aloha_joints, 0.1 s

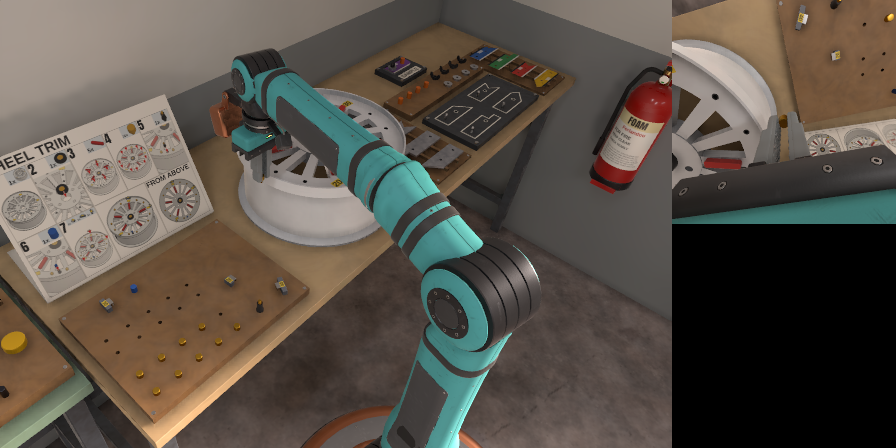R joints 8 -6 97 0 89 -13, 592 -68 205, 0 1 -100, -10 99 1, 11. Base. Camera -105 459 919, 48 -53 -70, -69 -72 8
[0.131, -0.102, 1.693, 0.008, 1.549, -0.232, 0.10, 0.000, 0.000, 0.000]

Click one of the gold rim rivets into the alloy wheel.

[0.215, -0.039, 1.628, -0.001, 1.549, -0.315, 0.00, 0.000, 0.000, 0.000]
